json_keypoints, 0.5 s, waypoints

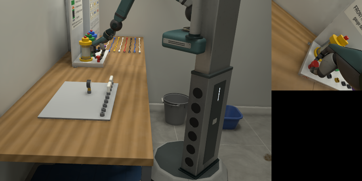R 537 323 64, 0 0 -100, 84 54 1, 11, tips 15 27 123, 17 63 125, 7 45 63. Base. Camera -827 1379 518, 65 -67 -37, -71 -70 3
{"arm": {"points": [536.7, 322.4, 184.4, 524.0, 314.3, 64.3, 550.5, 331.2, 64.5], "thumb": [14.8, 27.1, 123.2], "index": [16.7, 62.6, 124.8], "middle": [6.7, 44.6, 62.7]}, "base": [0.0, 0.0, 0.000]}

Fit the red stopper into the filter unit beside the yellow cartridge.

{"arm": {"points": [536.5, 323.4, 183.2, 527.8, 317.4, 63.3, 544.7, 328.1, 63.2], "thumb": [17.8, 52.0, 115.2], "index": [19.8, 38.4, 114.7]}, "base": [0.1, 0.0, 0.000]}
